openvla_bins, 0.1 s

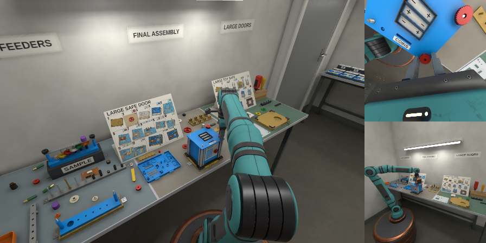R 208 74 965, -1 83 56, 9 -56 83, 31. Base. Camera 771, 1 -83 -56

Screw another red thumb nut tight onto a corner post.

128 129 128 128 93 104 72 128 128 128
